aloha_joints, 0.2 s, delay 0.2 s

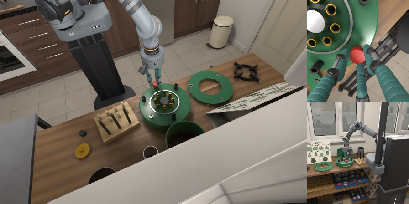R joints 7 -53 56 90 -11 40 -133, 504 287 104, 1 0 -100, -17 -99 0, 34. Torso joints 822. Base. Camera 1011 122 687, -56 15 -82, 38 92 -9
[0.116, -0.933, 0.973, 1.566, -0.184, 0.693, -2.328, 0.26, 0.822, 0.000, 0.000, 0.000]

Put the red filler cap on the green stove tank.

[0.118, -0.935, 0.990, 1.564, -0.177, 0.673, -2.323, 0.23, 0.822, 0.000, 0.000, 0.000]
